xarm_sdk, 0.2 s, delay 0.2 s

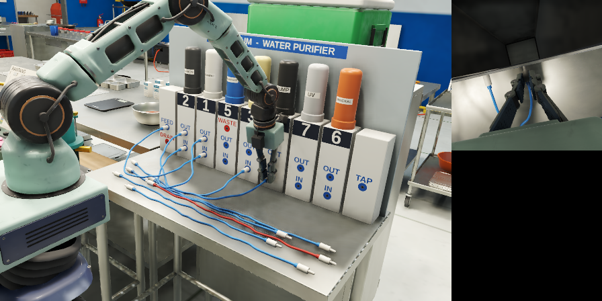R 658 -143 63, 26 0 -97, 2 -100 0, 13. Base. Camera -316 -682 563, 76 55 -36, 60 -80 5
arm.set_servo_cartesian([658.1, -142.7, 62.6, 179.9, -15.0, 1.3])
arm.set_gripper_position(83)
base.move(0.0, 0.0, 0.0)

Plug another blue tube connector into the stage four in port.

arm.set_servo_cartesian([666.5, -142.9, 63.6, 180.0, -15.8, 1.2])
arm.set_gripper_position(0)
base.move(0.1, 0.0, 0.0)
